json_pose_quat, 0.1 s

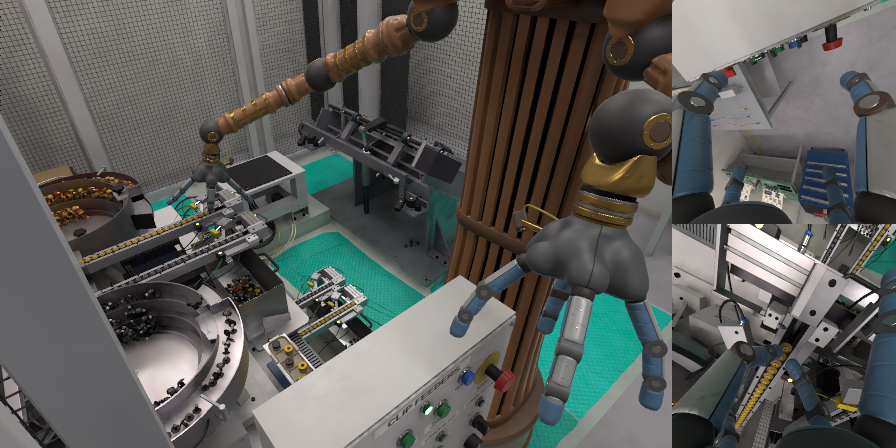R 562 -835 365, 21 -9 -97, 42 91 1, 13, tips 0 -16 179, 146 0 158, 0 16 179, -140 0 163. L 672 413 762, 39 10 -92, -85 -35 -40, 195, tips 0 110 179, 110 0 179, 0 -110 179, -110 0 179. Base. Camera 1075 503 1220, -52 -62 -58, -75 66 -5
{"right": {"position": [0.562, -0.835, 0.365], "rotation": [0.113, 0.213, 0.970, -0.022], "gripper": 0.013, "thumb": [0.000, -0.016, 0.179], "index": [0.146, 0.000, 0.158], "middle": [0.000, 0.016, 0.179], "ring": [-0.140, 0.000, 0.163]}, "left": {"position": [0.672, 0.413, 0.762], "rotation": [0.152, -0.811, 0.548, -0.137], "gripper": 0.195, "thumb": [0.000, 0.110, 0.179], "index": [0.110, 0.000, 0.179], "middle": [0.000, -0.110, 0.179], "ring": [-0.110, 0.000, 0.179]}, "base": [0.000, 0.000, 0.000]}

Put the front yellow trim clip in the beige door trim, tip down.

{"right": {"position": [0.561, -0.835, 0.353], "rotation": [0.113, 0.213, 0.970, -0.023], "thumb": [0.000, -0.017, 0.179], "index": [0.146, 0.000, 0.157], "ring": [-0.146, 0.000, 0.157]}}
